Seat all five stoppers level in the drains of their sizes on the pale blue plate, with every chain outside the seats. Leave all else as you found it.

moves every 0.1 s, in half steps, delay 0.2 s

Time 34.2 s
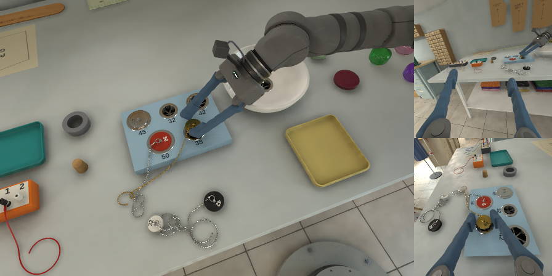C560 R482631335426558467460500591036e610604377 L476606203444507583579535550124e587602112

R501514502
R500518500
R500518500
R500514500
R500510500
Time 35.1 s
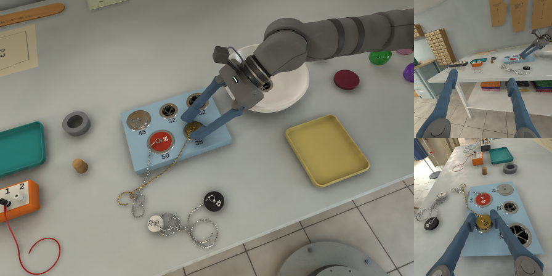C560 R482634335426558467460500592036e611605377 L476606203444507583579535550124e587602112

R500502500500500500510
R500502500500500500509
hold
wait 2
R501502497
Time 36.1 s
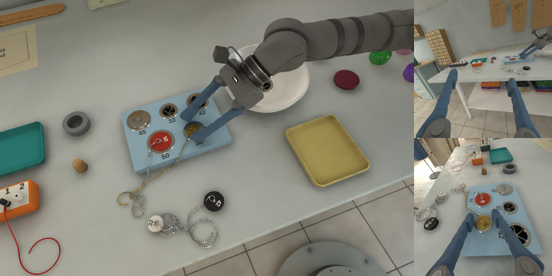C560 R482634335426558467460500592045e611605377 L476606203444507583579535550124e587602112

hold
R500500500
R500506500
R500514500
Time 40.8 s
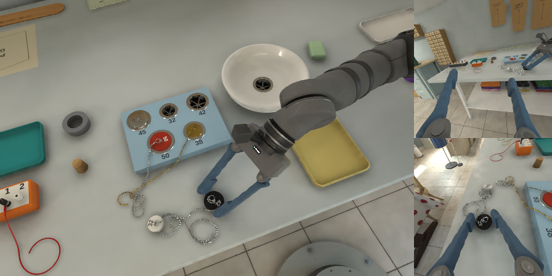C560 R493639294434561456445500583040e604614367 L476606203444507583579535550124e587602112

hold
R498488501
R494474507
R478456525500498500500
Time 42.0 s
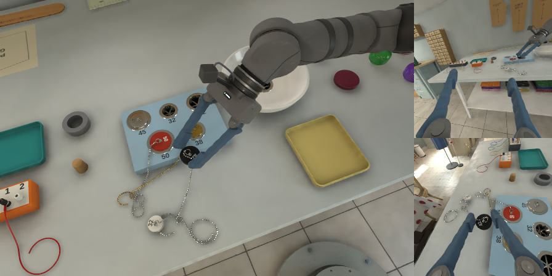C560 R479626320437562453441500581040e598602376 L476606203444507583579535550124e587602112

R474490645
R490498642500494500500
R509506634
R532520604500496500500
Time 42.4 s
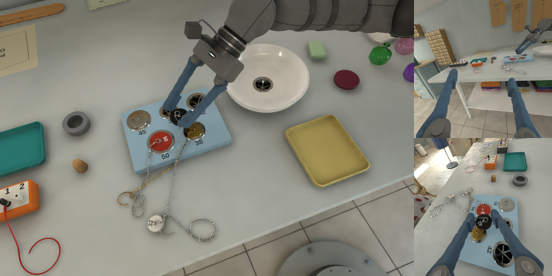C560 R475624342438562451438500579040e598595379 L476606203444507583579535550124e587602112

R549530566
R550534528
R542532506
R525520498500498500500
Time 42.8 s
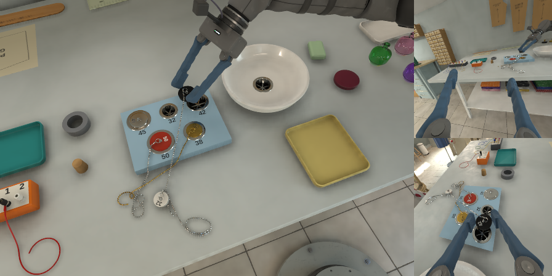C560 R481628356439562450437500578040e604594382 L476606203444507583579535550124e587602112

hold
R504504498
hold
hold
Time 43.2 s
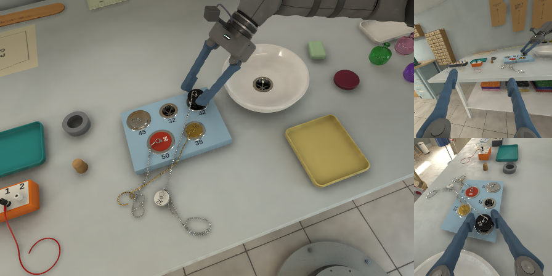C560 R484631355439561450436500577040e607594383 L476606203444507583579535550124e587602112

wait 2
R502508499
R502514499
R502518499
R502516499
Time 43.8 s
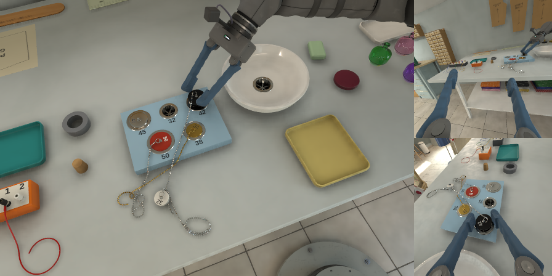C560 R484631355439562450436500577040e607595382 L476606203444507583579535550124e587602112

R500514500
R500510500
hold
hold
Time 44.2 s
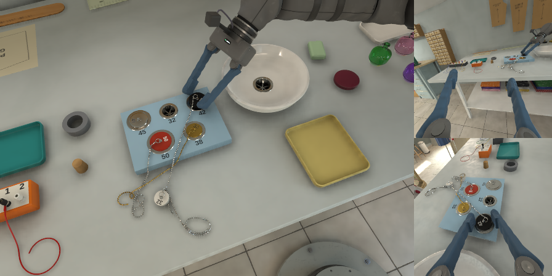C560 R484634355439562450436500577040e607596382 L476606203444507583579535550124e587602112

hold
R500502500500500500510
R500502500500500500509
hold
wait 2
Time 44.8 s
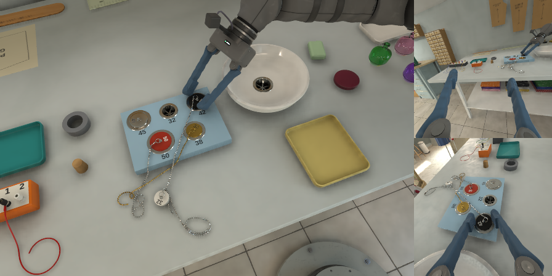C560 R484634355439561450436500577049e607596382 L476606203444507583579535550124e587602112

hold
R500498500
R502488499
R500484500500500500478e500500500
R500484500
hold
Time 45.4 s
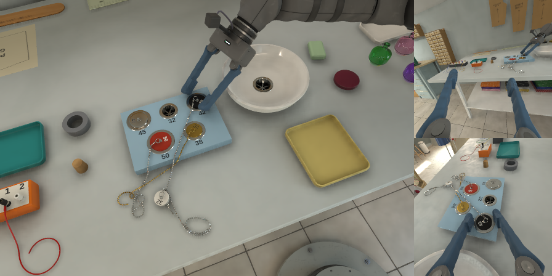C560 R484634355439562450436500577044e607595382 L476606203444507583579535550124e587602112

R499500498
R500506500
R500512500
R500516500
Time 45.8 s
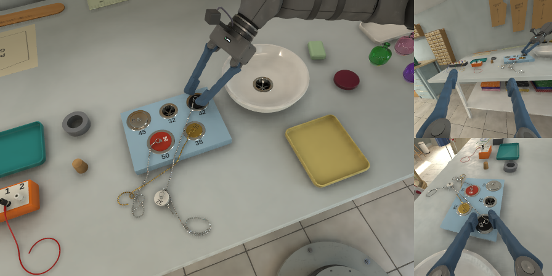C560 R484632355439562450436500577027e607596382 L476606203444507583579535550124e587602112

R500518500
R500518500
hold
hold
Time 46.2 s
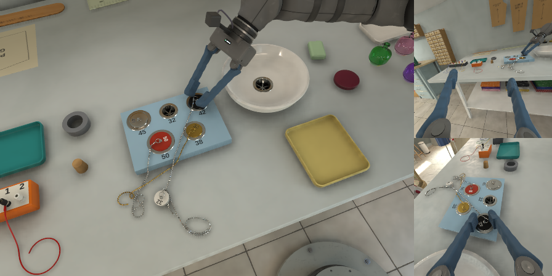C560 R484634355439561450436500577027e607596382 L476606203444507583579535550124e587602112

hold
R499504498
R496492491501498497503
R489474470501494497500
R481458441500488496507
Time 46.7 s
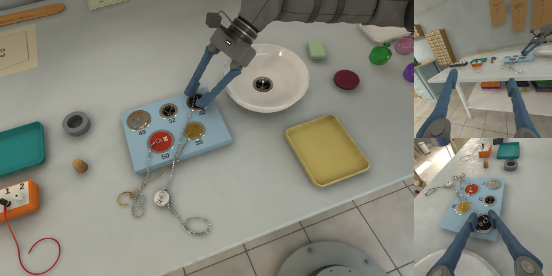C560 R484634355439561450436500577027e607596382 L476606203444507583579535550124e587602112

R473456409499480494500
R466464388499476494504
R462476373499472492500
R461484366499470492504
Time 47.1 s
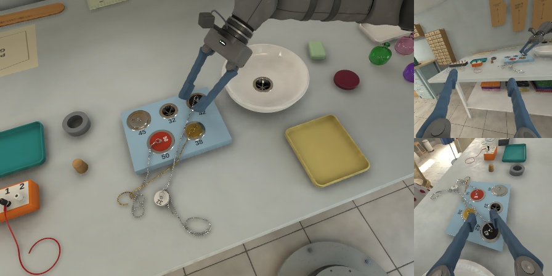C560 R481629345444563446431502572038e599595380 L476606203444507583579535550124e587602112

R459490363499470492500
R459496363501470493500
R459502363501470493500
R460506365501470493500e401496428
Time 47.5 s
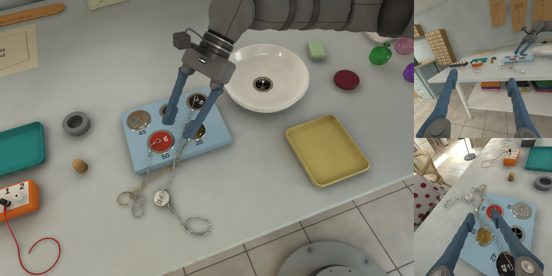C560 R475626324457564437420505560042e583594373 L476606203444507583579535550124e587602112

R464518374501472493500
R468526387502476495500
R477532418502484495500
R485530450501490497500
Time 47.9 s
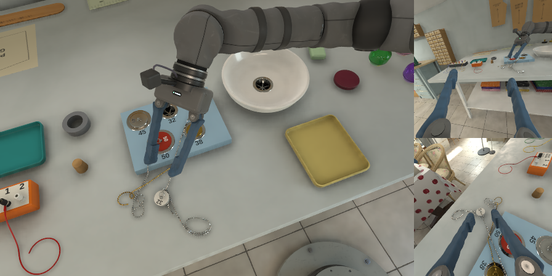C560 R468628303470566431412509547042e568593362 L476606203444507583579535550124e587602112

R493520475
hold
R498504496
hold
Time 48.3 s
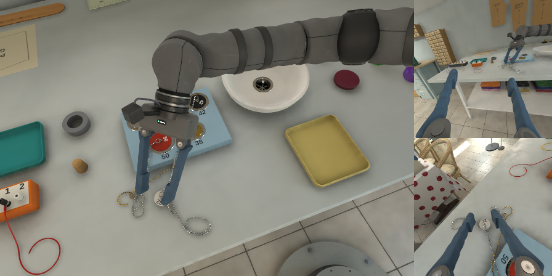C560 R466632295475567430409510541042e563593357 L476606203444507583579535550124e587602112

hold
hold
R503514501498500501500
R503528503496500502500
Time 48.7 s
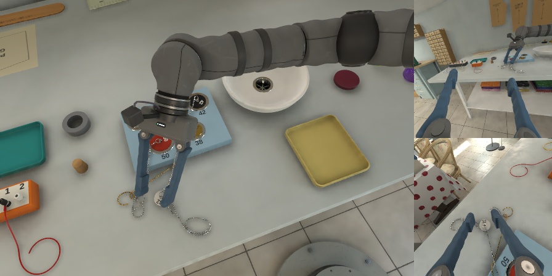C560 R466632295475567430409510541042e563594357 L476606203444507583579535550124e587602112

R506536504
R503532503
R503524501
hold
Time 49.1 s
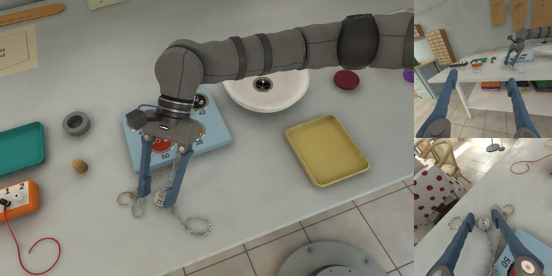C560 R466637295475566429409510541042e565596356 L476606203444507583579535550124e587602112

hold
hold
R500502500499500498478
hold
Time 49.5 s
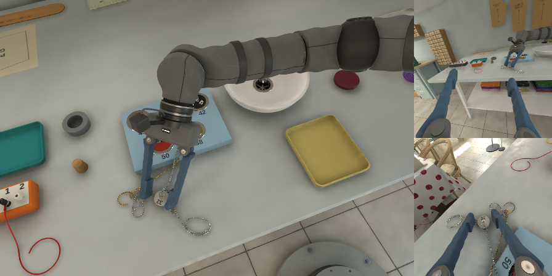C560 R466638295475566429409510541042e565597356 L476606203444507583579535550124e587602112

hold
hold
hold
hold
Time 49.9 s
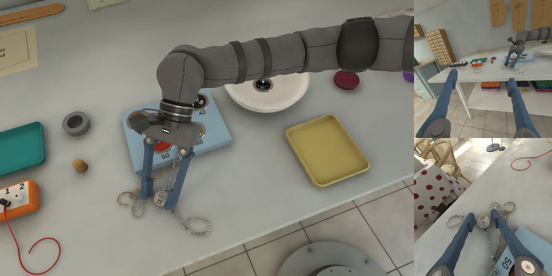C560 R466639295475566429409511541030e565597356 L476606203444507583579535550124e587602112

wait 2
R503484501501502502500
R504466505501504502500
R514436518500510500500
R523412533498514501500
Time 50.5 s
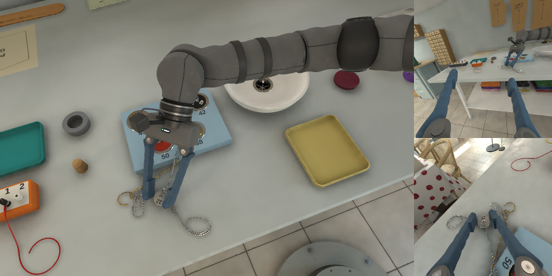C560 R467637295474566429410510542030e565596357 L476606203444507583579535550124e587602112

R541400554498520501500e559486566
R556402572497524503500
R566416587497526503500
R574428599498528505500
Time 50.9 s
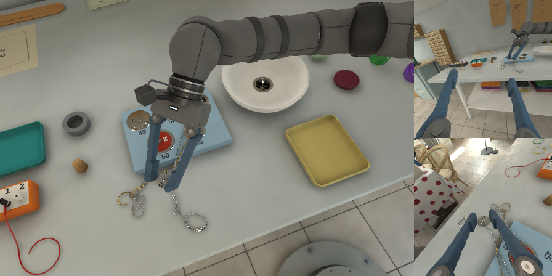C560 R472622302467565432415509551030e574594367 L476606203444507583579535550124e587602112

R575442607498530505500
R578454612498534505500
R576466618500534504500
R573476621500536504500
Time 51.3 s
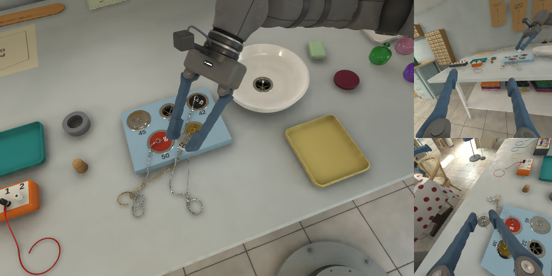C560 R484612319453563439424507565030e592592379 L476606203444507583579535550124e587602112

R568486625500536504500
R559500629501536506500
R538516627501534508500
R511534620503532507500e574492509
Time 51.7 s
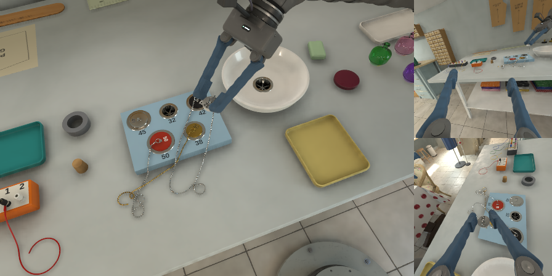C560 R495609339440562449439505579030e614587387 L476606203444507583579535550124e587602112

R471550593503530507500
R434564564503530507500
R403568527503530507500
R385568498502530505500
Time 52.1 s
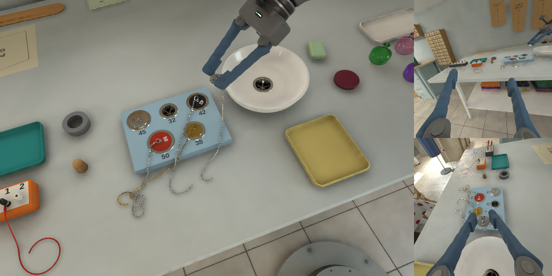C560 R493616355430560461453502588030e621589387 L476606203444507583579535550124e587602112

R380562476503530503500
R384556464503526501500
R405544463503520501500
R430532470503514501500
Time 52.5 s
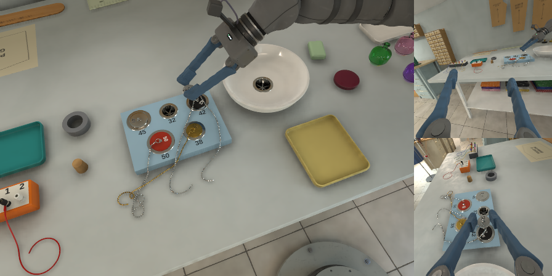C560 R475626354424559472467501594030e607599380 L476606203444507583579535550124e587602112

R459520481
R479510487
hold
hold
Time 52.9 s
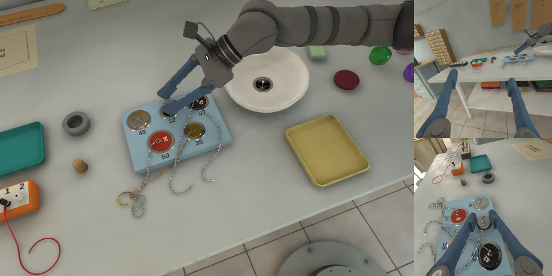C560 R466631350422559478472500596030e599603375 L476606203444507583579535550124e587602112

hold
hold
R500508500
R500514500
R500518500
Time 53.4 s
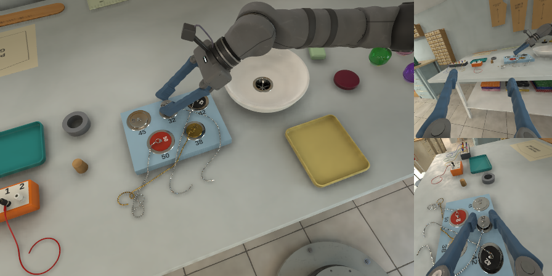C560 R466631350422559478472500596030e599603375 L476606203444507583579535550124e587602112

R500516500
R500514500
R500512500
hold
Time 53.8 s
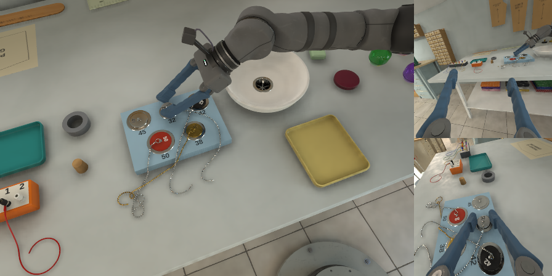C560 R466634350422559478472500596030e599604374 L476606203444507583579535550124e587602112

hold
hold
hold
R500502500500500500510
R500502500500500500509
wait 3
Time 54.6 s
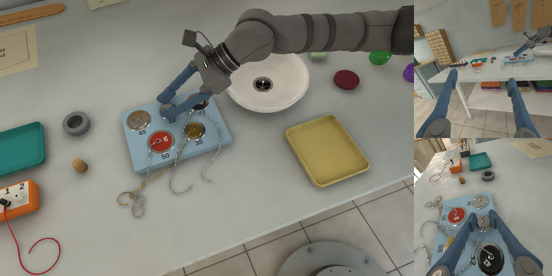C560 R466634350422558478472500596030e599605374 L476606203444507583579535550124e587602112

R501502497
hold
R501494497
R501486497500500500475
R500484500
